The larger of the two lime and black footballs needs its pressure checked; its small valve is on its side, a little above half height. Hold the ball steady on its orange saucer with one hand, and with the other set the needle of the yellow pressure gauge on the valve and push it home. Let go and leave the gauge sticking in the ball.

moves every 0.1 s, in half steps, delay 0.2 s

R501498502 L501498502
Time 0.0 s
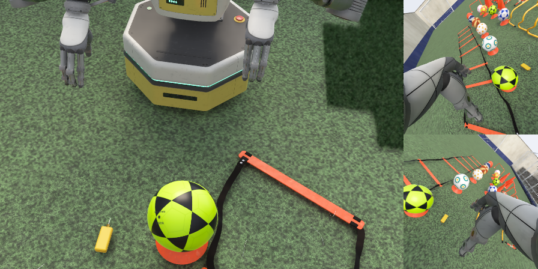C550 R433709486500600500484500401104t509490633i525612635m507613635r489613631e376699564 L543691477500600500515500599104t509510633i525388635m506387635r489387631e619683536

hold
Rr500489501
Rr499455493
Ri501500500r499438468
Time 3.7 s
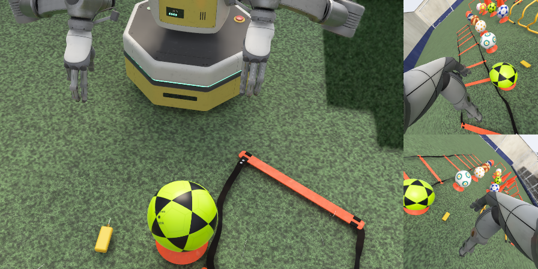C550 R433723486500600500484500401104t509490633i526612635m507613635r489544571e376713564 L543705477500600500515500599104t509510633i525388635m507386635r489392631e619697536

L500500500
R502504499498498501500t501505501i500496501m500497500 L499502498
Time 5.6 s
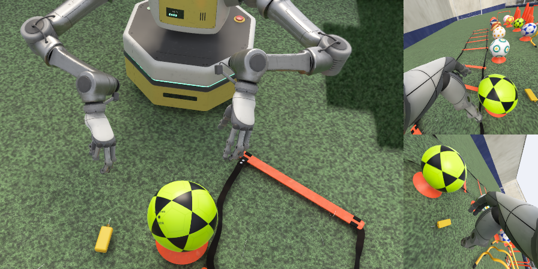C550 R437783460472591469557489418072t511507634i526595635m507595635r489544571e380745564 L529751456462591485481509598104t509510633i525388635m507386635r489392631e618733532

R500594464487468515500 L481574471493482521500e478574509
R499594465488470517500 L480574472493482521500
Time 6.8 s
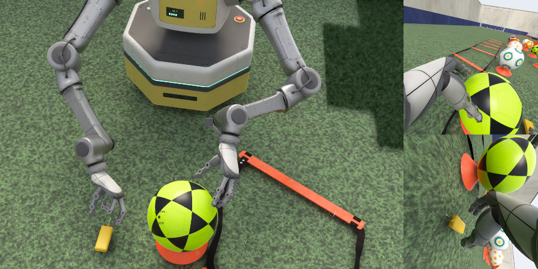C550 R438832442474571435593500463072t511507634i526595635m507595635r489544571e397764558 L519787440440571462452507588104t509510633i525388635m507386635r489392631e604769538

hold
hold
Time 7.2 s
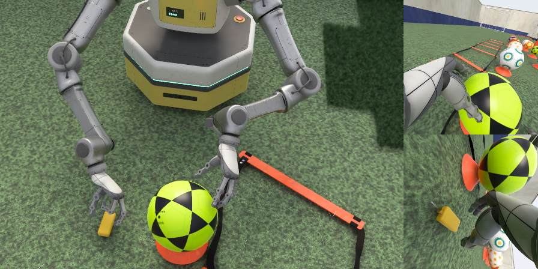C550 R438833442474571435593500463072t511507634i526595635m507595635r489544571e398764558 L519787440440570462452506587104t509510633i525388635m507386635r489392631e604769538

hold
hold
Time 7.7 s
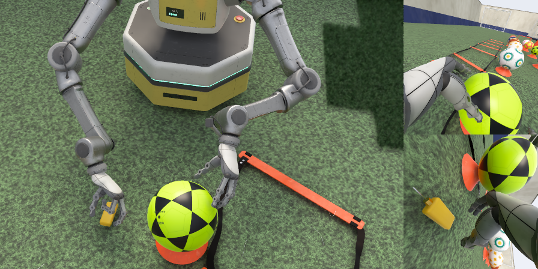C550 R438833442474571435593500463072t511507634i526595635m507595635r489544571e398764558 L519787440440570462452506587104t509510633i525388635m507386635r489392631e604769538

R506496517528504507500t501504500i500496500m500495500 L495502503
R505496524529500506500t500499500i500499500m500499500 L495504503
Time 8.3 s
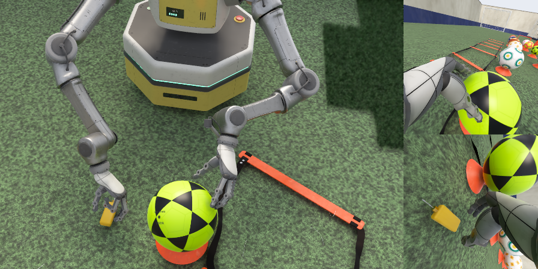C550 R439834447470582452592512463062t512510634i526588635m507589635r489544571e399746549 L518789440440570462452506587104t509510633i525388635m507386635r489392631e603770538

R501508520509492491500t500501500r499500500e509488491 L495502498
R503514519509492491500t500502500m500499500e503518501
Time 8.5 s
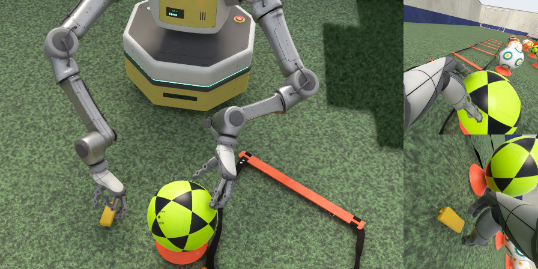C550 R439835450473586456594513467061t512511634i526588635m507588635r490544571e400740547 L517789440440570462452506587104t509510633i525388635m507386635r489392631e603771538

R501516515510492488500e498542510 L497502499
R502520513512492488500t500502500 L499500498
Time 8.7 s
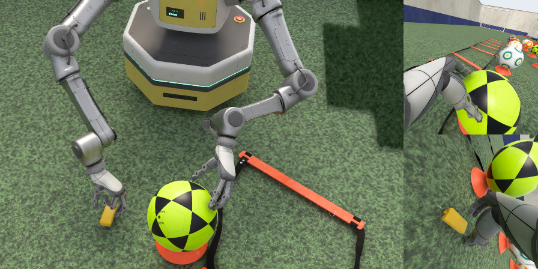C550 R438836452477588458595511470060t512512634i526587635m507588635r489544570e401737546 L517790440440570462452506587104t509510633i525388635m507386635r489392631e602771538

R500522509511492486500 L497500499
R498522505510494488500 L497500499
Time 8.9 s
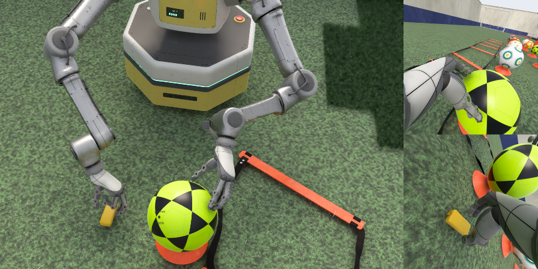C550 R439838453481590460596508474058t512513634i526587635m507587635r489544571e400741547 L516790440440570462452506587104t509510633i525388635m507386635r489392631e602771538

R498520505508496489500
R500514504507498492500
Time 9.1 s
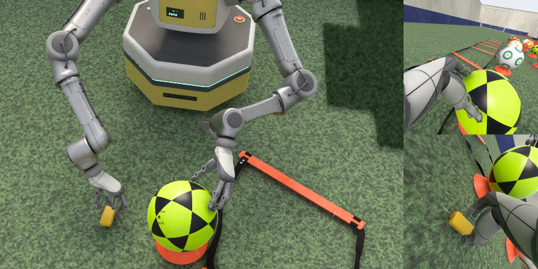C550 R439840454487592464597504477057t513514634i526587635m507587635r489544571e401747548 L516790440440570462452506587104t509510633i525388635m507386635r489392631e601771538

R498510501505498496500
R500504500 Lt500499500
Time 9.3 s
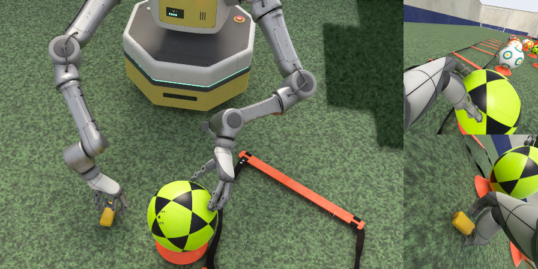C550 R439843455491594466598501479057t513514634i526587635m507587635r489544571e403752549 L516791440440570462452506587104t509510633i525388635m507386635r489392631e601771538

R500500500500500500500
hold
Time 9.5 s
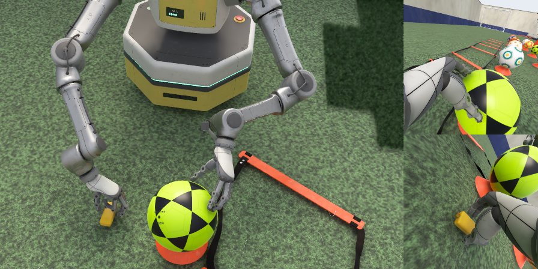C550 R439844455494595468598500479057t513514634i526587635m507587635r489544571e404754549 L516791440440570462452506587104t509510633i525388635m507385635r489392631e601771538

hold
Rt500502500i500498500m500498500
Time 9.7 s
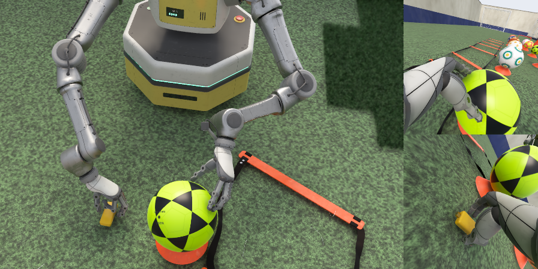C550 R439845455494595468598500479057t513514634i526587635m507587635r489544571e405754549 L516791440440570462452506587104t509510633i525388635m507385635r489392631e601771538

Rt501505500i500495500m500495500
Ri500495500m500495500
Rt501504500i500495500m500495500
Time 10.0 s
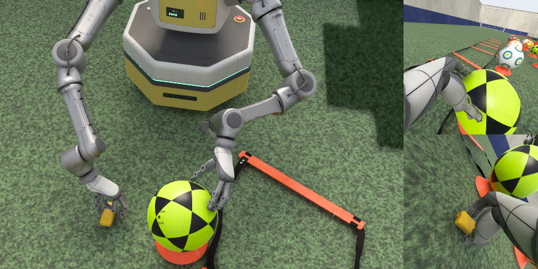C550 R439845455494595468598500479056t513514634i526587635m507587635r489544571e405754549 L516791440440570462452506587104t509510633i525388635m507385635r489392631e601771538

Rt501504500i500495500m500495500
Rt501504500i500495500m500495500
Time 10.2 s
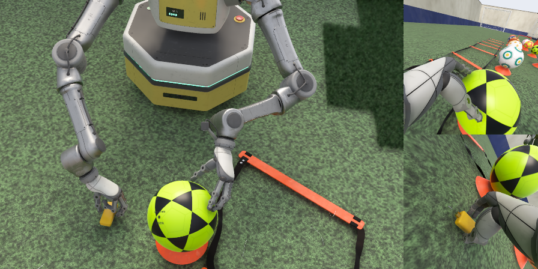C550 R439845455494595468598500479049t513518634i526583635m507583635r489544571e405754549 L516791440440570462452506587104t509510633i525388635m507385635r489392631e601771538

Rt501504500i500496500m500495500
Rt501504500i500496500m500495500
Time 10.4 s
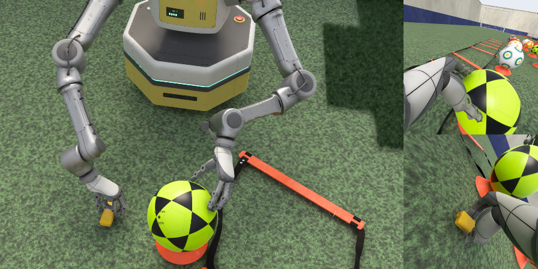C550 R439845455494595468598500479044t514520634i526580635m507580635r489544571e405754549 L516791440440570462452506587104t509510633i525388635m507385635r489392631e601771538

Rt500499500i500495500m500499500
Rt500503500i500499500m500498499
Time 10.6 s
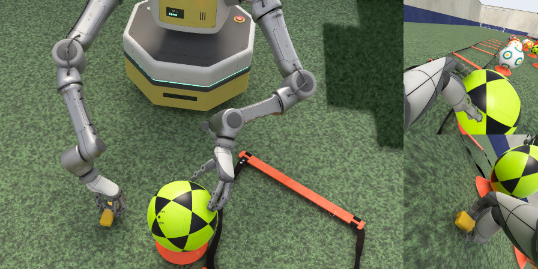C550 R439845455494595468598500479039t514522634i526577635m507577636r489544571e405754549 L516791440440570462452506587104t509510633i525388635m507385635r489392631e601771538

Rt501511498i499497499m500495498r501500498
Rt502520496i499494498m500492497r501500497
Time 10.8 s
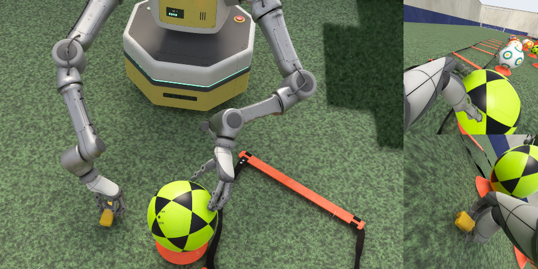C550 R439844455494595468598500479038t514522634i526576635m507576636r489544571e405754549 L516791440440570462452506587104t509510633i525388635m507385635r489392631e601771538

R500496500t502521495i499492498m500491497r500500497
R499488498496500497500t502520495i499490498m500489497r500500497
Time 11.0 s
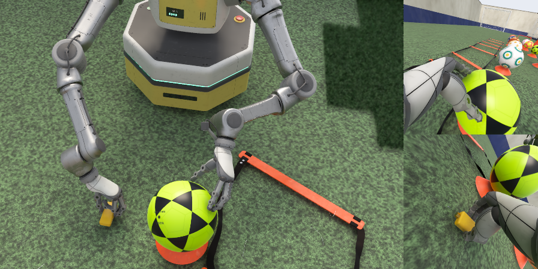C550 R439845455494595468598500479037t514523634i525576635m507575635r489544570e405754549 L516791440440570462452506587104t509510633i525388635m507385635r489392631e601771538

R501476493493502495500t501520495r500500497
R501462484488504493500t501520496r500500497 L500498500
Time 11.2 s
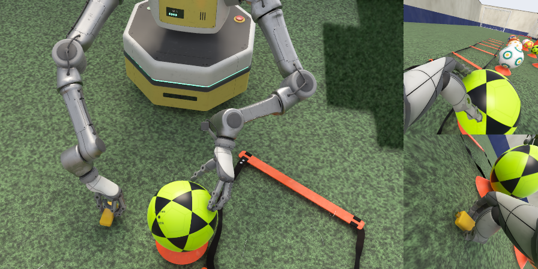C550 R439845455494595468598500479035t514524634i525576635m507575635r489544568e405754549 L516791440440570462452506587104t509510633i525388635m507385635r489392631e601771538

R506446475480504492500t501520496r500501497
R511432463474506488500t501520495r500501497e477484507
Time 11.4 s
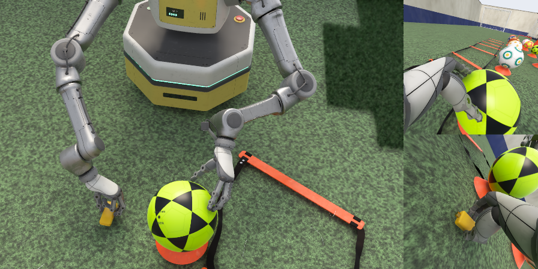C550 R439842454495594466598497479035t514524634i525575635m507575635r489544566e403754549 L516791440440570462452506587104t509510633i525388635m507385635r489392631e601771538

R515422453470508488500t501520495r500501497
R521418447467510487500t501520495
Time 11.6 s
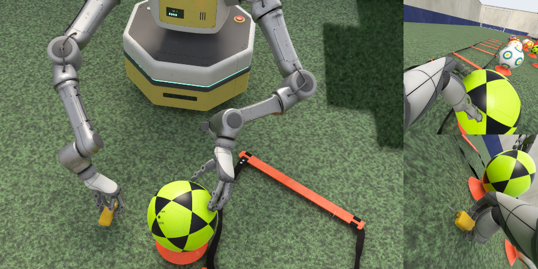C550 R440837451497592460597493478035t514524634i525575635m507575635r489544564e400752551 L516791440440570462452506587104t509510633i525388635m507385635r489392631e601771538

R525418446467512487500t501520495r500501498
R529420446467514487500t501520495
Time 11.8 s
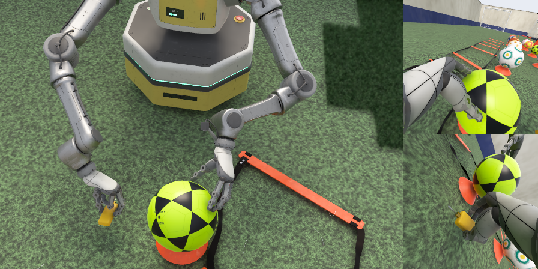C550 R441829446500587451596486476035t514524634i525575635m507575635r489545562e398750551 L516791440440570462452506587104t509510633i525388635m507385635r489392631e601772538

R531420445466514490500t501520495r500501499
R532422447466514490500t501520495
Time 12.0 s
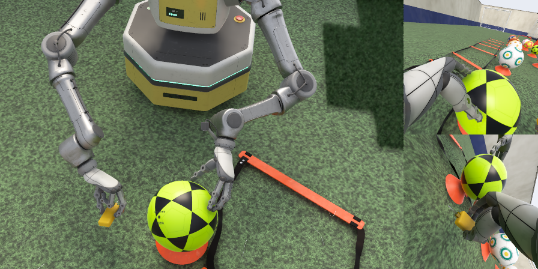C550 R444820440502581441594479474035t514524634i525575635m507575635r489545561e397749551 L516791440440570462452506587104t509510633i525388635m507385635r489392631e601772537

R535422445466514490500t501520495
R538426446467514492500t501520495
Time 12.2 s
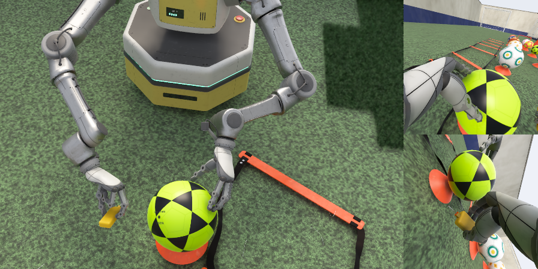C550 R447812433502573432592472472035t514524634i525575635m507575635r489546560e398747550 L516791440440570462452506587104t509510633i525388635m507385635r489392631e601772537

R541426447467514492500t501520495e541490475
R543428450467516492500t501520495e547502477
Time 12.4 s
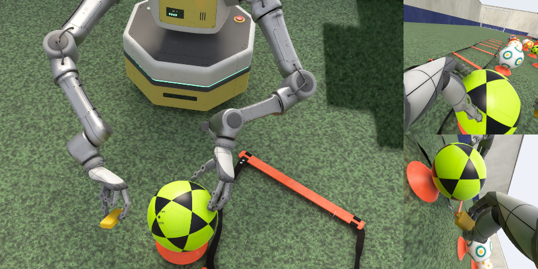C550 R451804427501565424589465471035t514524634i525575635m507575635r489546560e400745548 L516791440440570462452506587104t509510633i525388635m507385635r489392631e601772537

R542432455467516492500t501520495e551508477
R548434461468516493500t501520495e554508478
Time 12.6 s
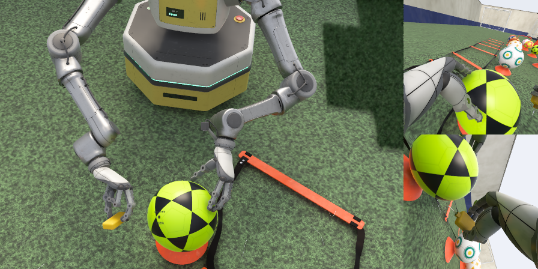C550 R455795421499555417586459471035t514524634i525575635m507575635r489546560e404743545 L516791440440570462452506587104t509510633i525388635m507385635r489392631e601772537

R548444470471516494500t501520495e555512480
R542458482478514495500t501520495
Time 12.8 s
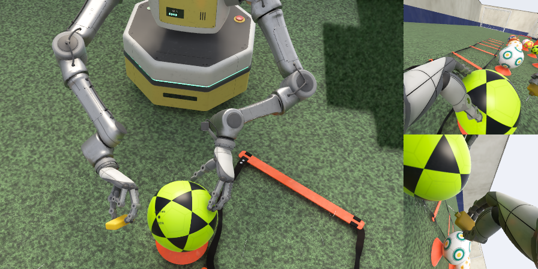C550 R459788416495545411583452471035t514524634i525575635m507575635r489546560e409743543 L516790439440570462452506587104t509510633i525388635m507385635r489392631e601771538

R539470492482510495500t501520495
R530482501488508497500t501520495
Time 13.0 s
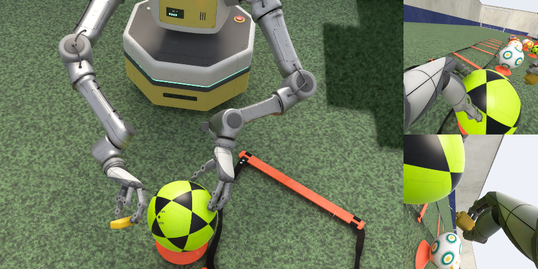C550 R464782412491536407580447472035t514524634i525575635m507575635r489546560e415743541 L516791440440570462452506587104t509510633i525388635m507385635r489392631e601771538

R521490507493506499500t501520495
R512494507496502500500t501520495
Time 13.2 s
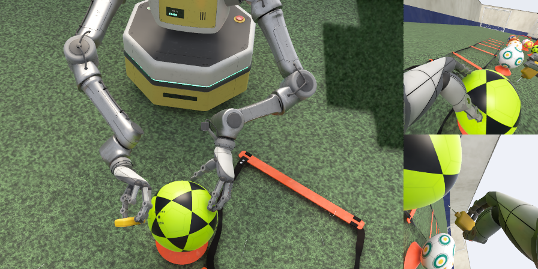C550 R468778411488530406578444472035t514524634i525575635m507575635r489546560e418744540 L516791440440570462452506587104t509510633i525388635m507385635r489392631e601771538

R507498505t501520495
Rt501520495
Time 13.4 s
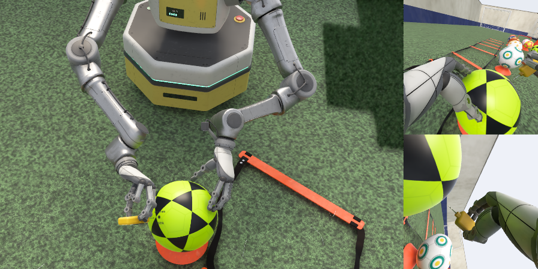C550 R470777411486528405577443472035t514524634i525575635m507575635r489546560e420744539 L516791440440570462452506587104t509510633i525388635m507385635r489392631e601771538

Rt501520495
R501498502t501520495
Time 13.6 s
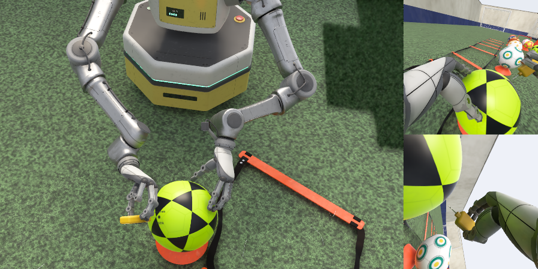C550 R471777411486527405577443472035t514524634i525575635m507575635r489546560e420744539 L516791439440570462452506587104t509510633i525388635m507385635r489392631e601771538

Rt501520495
R501498502t501520495
R504502505t501520495
R509506509t501520495
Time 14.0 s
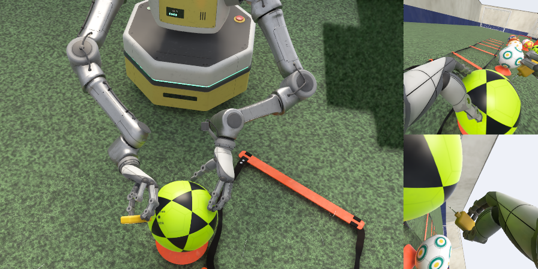C550 R471778412486527405577443472035t514524634i525575635m507575635r489546560e420745540 L516791440440570462452506587104t509510633i525388635m507385635r489392631e601771538

R509506509t501520495
R505504506t501520495
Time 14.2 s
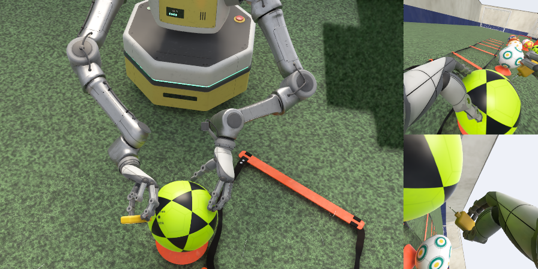C550 R471778412486527405577443472035t514524634i525575635m507575635r489546560e420745540 L516791440440570462452506587104t509510633i525388635m507385635r489392631e601771538

R504504505t501520495
R504502505t501520495
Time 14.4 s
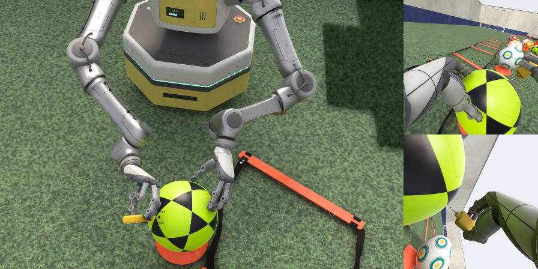C550 R472779413486527405577443472035t514524634i525575635m507575635r489546560e420745540 L516791440440570462452506587104t509510633i525388635m507385635r489392631e601771538

R504502505t501520495
R505502506t501520495
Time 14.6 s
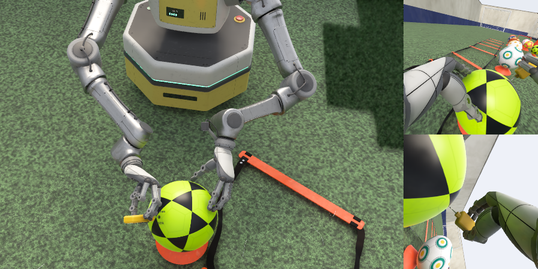C550 R473780413486527405577443472035t514524634i525575635m507575635r489546560e420746540 L516791440440570462452506587104t509510633i525388635m507385635r489392631e601771538

R504502505t501520495
Rt501520495
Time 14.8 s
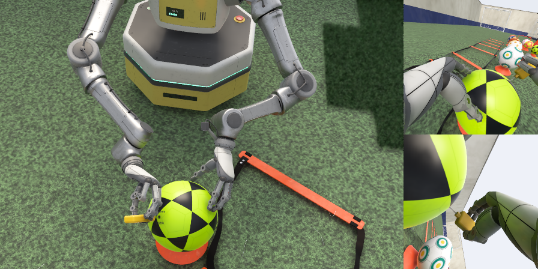C550 R473780413486527405577443472035t514524634i525575635m507575635r489546560e420746540 L516791440440570462452506587104t509510633i525388635m507385635r489392631e601771538

Rt501520495
Rt501520495
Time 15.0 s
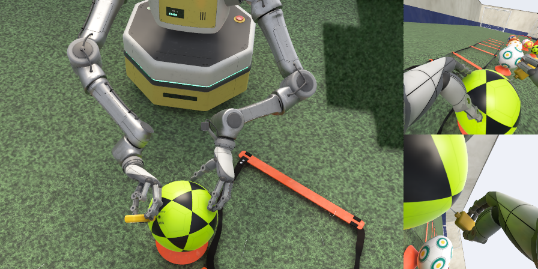C550 R474780414485527405577443472035t514524634i525575635m507575635r489546560e420746540 L516791440440570462452506587104t509510633i525388635m506385635r489392631e601771538

R504500503t502525493i499489497m499487496
R504502505t504538487i498482495m499481493r500500501
R508504507t504541484i498480494m499480492
R508504507499500503500t505542483i498479494m499478491
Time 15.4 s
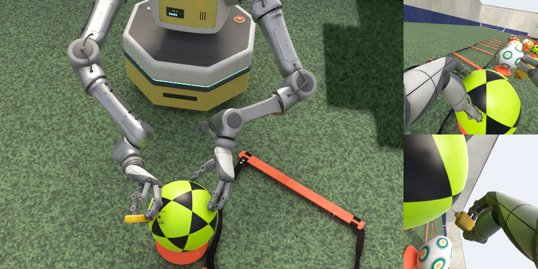C550 R474780414486527405577443472035t514524634i525575635m507575635r489546560e420746540 L516791440440570462452506587104t509510633i525388635m506385635r489392631e601771538

R508504507t505542483r500500499
Rt504542483
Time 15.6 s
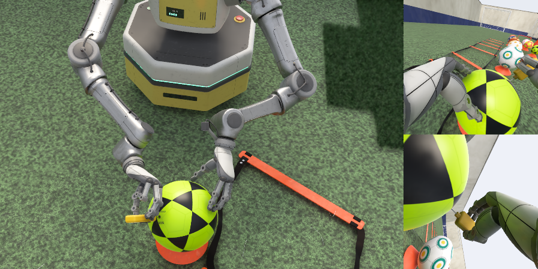C550 R474781414485527405577443472034t514525634i525574635m507575635r489546561e420747540 L516791440440570462452506587104t509510633i525388635m506385635r489392631e601771538

R504502505t504542483
Rt504542483
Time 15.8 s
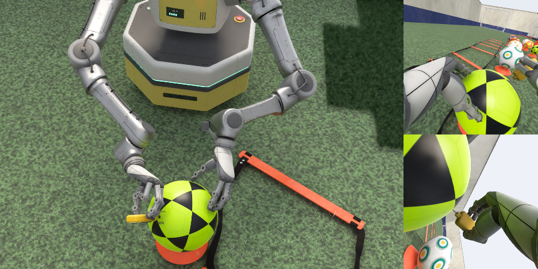C550 R475781414485526405578444472034t514525634i526575635m507575636r489546561e420747540 L516791440440570462452506587104t509510633i525388635m506385635r489392631e601771538

Rt504542483
Rt504542483
Rt504542483
Rt504542483
R507504505t504542483
R507506505t504542483
R510508506t504542483
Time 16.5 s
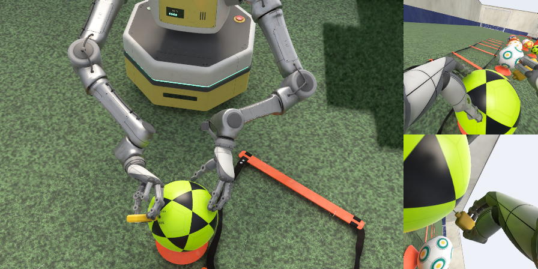C550 R475781415485526405578444472034t514525634i526575635m507575636r489546560e420747540 L516791440440570462452506587104t509510633i525388635m506385635r489392631e601771538

R511508508t504542483 L497500499
R512510510t504542483 L497502499
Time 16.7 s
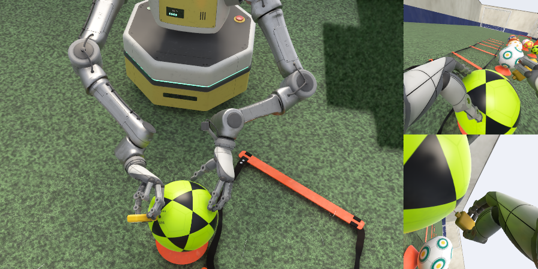C550 R475781415485526405578443472034t514525634i526575635m507575636r489546560e421747540 L516791440440570462452506587104t509510633i525388635m506385635r489392631e601771538

R511508508t504542483 L497502499
R512508507t504542483 L497502499
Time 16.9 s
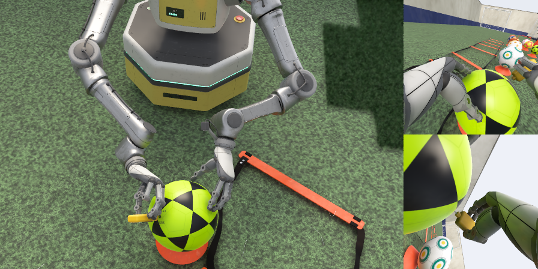C550 R476782415485526405578443472034t514525634i526575636m507575636r489546560e421747540 L516791439440570462452506587104t509510633i525388635m506385635r489392631e601771538

R513510509t504542483 L495504498
R513514509t504542483 Lt500499500
